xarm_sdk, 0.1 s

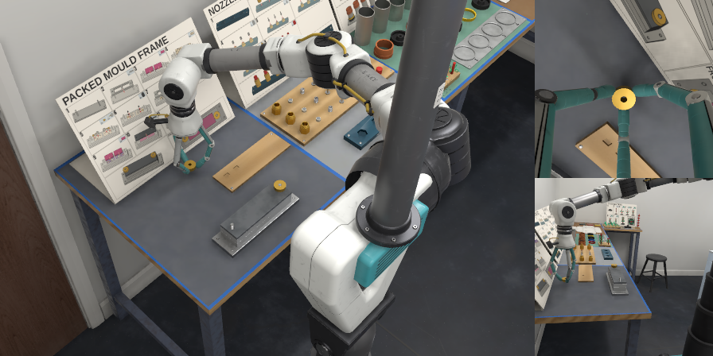R 642 -180 831, 0 0 -100, 37 -93 0, 25, tips 0 -19 198, 16 10 199, -16 9 199. Base. Camera -283 517 2182, 43 -46 -78, -72 -69 1
arm.set_servo_cartesian([641.7, -180.2, 830.5, 179.9, 0.1, 21.7])
arm.set_gripper_position(119)
arm.move_thumb(0.0, -18.9, 198.4)
arm.move_index(16.3, 9.5, 198.6)
arm.move_middle(-15.9, 9.0, 198.9)
base.move(0.0, 0.0, 0.0)

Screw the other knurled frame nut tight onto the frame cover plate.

arm.set_servo_cartesian([599.9, -167.7, 849.3, 179.9, 0.1, 42.0])
arm.set_gripper_position(47)
arm.move_thumb(0.0, -10.4, 195.9)
arm.move_index(4.7, 2.5, 194.4)
arm.move_middle(-3.2, 2.1, 194.3)
base.move(0.0, 0.1, 0.0)
